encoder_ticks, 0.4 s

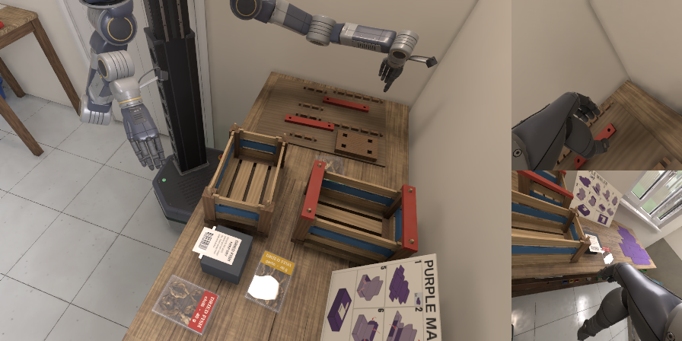R joints 83 28 -76 139 27 -103 17, 357 -232 194, 0 0 -100, 100 0 0, 96, tips 15 -12 123, 21 106 124, 4 106 125, -13 107 122, -28 104 102. L joints 62 72 -59 49 18 -104 92, 432 670 186, 0 0 -100, 52 -85 0, 47, tips 15 -16 124, 21 -78 125, 4 -78 125, -12 -78 122, -28 -81 109. Torso joints 575. Base. Camera 970 -303 826, -51 36 -78, 51 86 6
2996,2362,1181,3635,2356,871,2245,96,15,-12,123,21,106,124,4,106,125,-13,107,122,-28,104,102,2757,2869,1382,2610,2248,863,3093,47,15,-16,124,21,-78,125,4,-78,125,-12,-78,122,-28,-81,109,575,0,0,2048

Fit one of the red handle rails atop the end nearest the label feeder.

2975,2367,1182,3633,2347,868,2260,96,15,-12,123,21,106,124,4,106,125,-13,107,122,-28,104,102,2751,2871,1383,2589,2249,877,3089,47,15,-16,124,21,-77,125,4,-78,125,-12,-78,122,-28,-81,109,575,-7,-88,2142
